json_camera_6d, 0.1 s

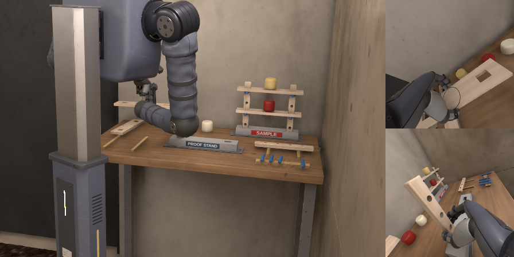R -48 -32 1944, 17 23 96, 98 7 -19, 22, tips 15 27 124, 24 64 126, 6 64 125, -10 43 56, -22 42 51. L -210 -115 2137, -3 97 26, -22 24 -95, 52, tips 15 -13 124, 24 -80 125, 6 -80 125, -10 -43 56, -22 -42 51. Base. Camera 585, 3 -97 -26
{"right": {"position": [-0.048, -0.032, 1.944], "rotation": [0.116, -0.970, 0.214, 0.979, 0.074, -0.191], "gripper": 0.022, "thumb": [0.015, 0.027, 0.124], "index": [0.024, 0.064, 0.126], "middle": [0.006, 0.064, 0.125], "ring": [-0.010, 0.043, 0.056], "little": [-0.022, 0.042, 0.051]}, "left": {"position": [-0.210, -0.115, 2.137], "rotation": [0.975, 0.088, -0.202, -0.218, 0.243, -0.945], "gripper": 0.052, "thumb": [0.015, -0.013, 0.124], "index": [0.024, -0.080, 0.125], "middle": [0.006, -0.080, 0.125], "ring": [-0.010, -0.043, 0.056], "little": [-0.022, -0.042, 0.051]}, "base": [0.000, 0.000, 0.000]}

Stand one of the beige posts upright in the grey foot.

{"right": {"position": [-0.048, -0.028, 1.944], "rotation": [0.116, -0.970, 0.215, 0.979, 0.074, -0.191], "gripper": 0.007, "thumb": [0.018, 0.054, 0.114], "index": [0.022, 0.050, 0.121], "middle": [0.005, 0.053, 0.120], "ring": [-0.010, 0.042, 0.056], "little": [-0.021, 0.041, 0.051]}, "left": {"position": [-0.210, -0.115, 2.136], "rotation": [0.975, 0.088, -0.202, -0.218, 0.243, -0.945], "gripper": 0.037, "thumb": [0.017, -0.043, 0.118], "index": [0.023, -0.067, 0.123], "middle": [0.006, -0.065, 0.122], "ring": [-0.010, -0.042, 0.056], "little": [-0.021, -0.042, 0.051]}, "base": [0.000, 0.000, 0.000]}
